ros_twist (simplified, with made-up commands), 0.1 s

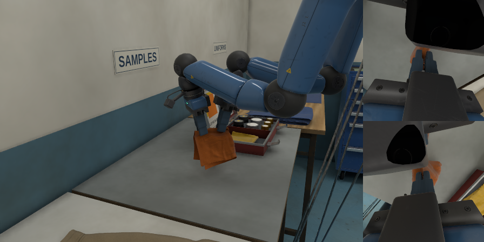R 424 63 159, 18 17 -97, 77 -63 3, 3. L 466 117 158, -13 -21 -97, -77 63 -3, 8. Base. Camera 0 891 457, 56 -78 -28, -82 -57 -3

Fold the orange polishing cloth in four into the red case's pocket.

right_twist: {linear: {x: 0.008, y: -0.116, z: 0.031}, angular: {x: -0.06, y: -0.07, z: 0.51}}
right_gripper: {position: 0.001}
left_twist: {linear: {x: -0.020, y: -0.097, z: 0.034}, angular: {x: -0.02, y: -0.09, z: 0.49}}
left_gripper: {position: 0.007}
cmd_vel: {linear: {x: 0.000, y: 0.000}, angular: {z: 0.00}}
